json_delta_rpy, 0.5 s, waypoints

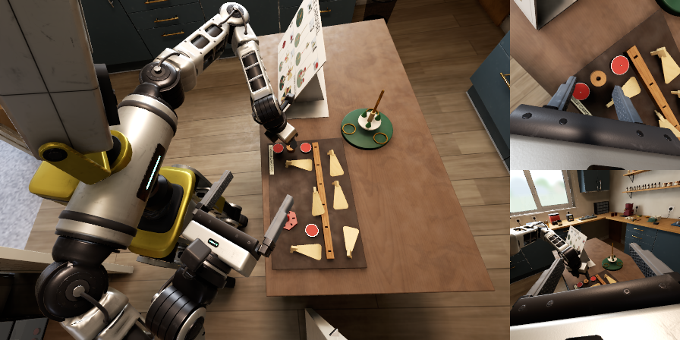R 331 -22 413, 32 94 -7, 94 -31 15, 110. L 332 297 77, 19 19 -96, 79 -61 4, 62. Base. Camera 412 -161 793, -21 41 -89, 97 19 -14

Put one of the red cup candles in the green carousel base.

{"right": {"position": {"x": 0.0, "y": 0.2, "z": -0.5}}, "left": {"position": {"x": -34.4, "y": -13.5, "z": -12.1}, "rotation": {"roll": 1.1, "pitch": 1.8, "yaw": 2.9}}}
